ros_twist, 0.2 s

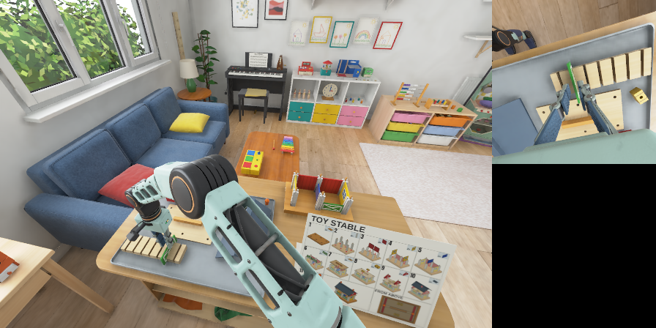R 324 548 88, 0 -1 -100, -2 100 -1, 20. Base. Camera 3 154 811, 75 17 -63, 22 -98 0

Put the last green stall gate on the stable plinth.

twist: {linear: {x: 0.000, y: 0.000, z: -0.038}, angular: {x: 0.00, y: 0.00, z: -0.02}}
gripper: {position: 0.020}
cmd_vel: {linear: {x: 0.000, y: 0.000}, angular: {z: 0.00}}
